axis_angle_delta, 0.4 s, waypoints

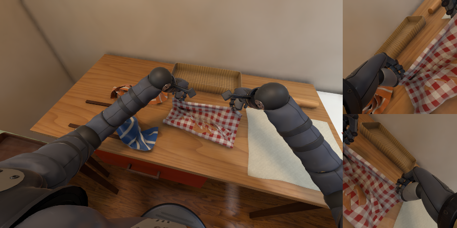R 561 -126 949, 6 0 -100, 99 16 6, 0, tips 17 47 121, 22 58 126, 4 54 123, -12 51 121, -27 53 109. L 580 98 926, 7 -2 -100, -95 30 -7, 0, tips 16 -47 121, 23 -57 125, 4 -54 124, -13 -51 122, -27 -52 109. Base. Head 15 52. Camera 123 19 1409, 60 16 -79, 26 -97 0

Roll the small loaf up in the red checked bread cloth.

right position: -2.6 0.5 1.3; rotation: 0.15 -0.72 -0.68 1.1; thumb: 0.1 1.5 -0.7; index: -0.3 -1.6 -0.6; middle: 0.1 -0.3 -0.2; ring: 0.0 0.0 0.0; little: 0.0 0.0 0.0
left position: -1.8 0.4 0.6; rotation: -0.12 -0.39 -0.92 2.0; thumb: 0.2 -1.8 -0.9; index: -0.3 1.5 -0.6; middle: 0.1 0.4 -0.2; ring: 0.0 0.0 0.0; little: 0.0 0.0 0.0
base: 0.0 0.0 0.0
